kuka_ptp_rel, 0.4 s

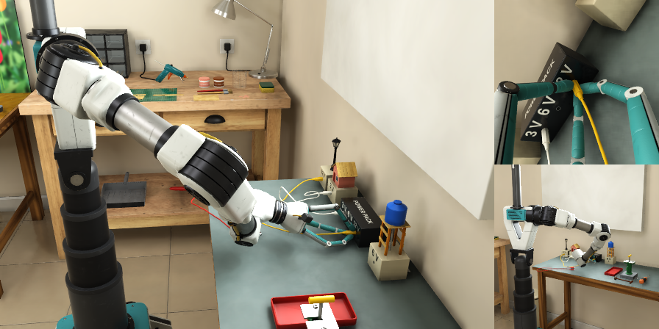R joints 67 49 -123 97 -26 -65 -48, 684 -280 26, 92 -15 -35, -35 6 -94, 4, tips 0 -11 195, 3 7 197, -3 5 198. Torso joints 386. Camera 106 -1204 703, 27 87 -41, 96 -29 1

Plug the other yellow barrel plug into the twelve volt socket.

PTP_REL {A1 -0.04, A2 0.24, A3 0.05, A4 1.23, A5 0.05, A6 -0.95, A7 -0.51}
GRIP(2.9)
SET_thumb({thumb_x 0.0, thumb_y -12.5, thumb_z 5.7})
SET_index({index_x 15.5, index_y 8.6, index_z 10.8})
SET_middle({middle_x -14.7, middle_y 10.3, middle_z 9.6})
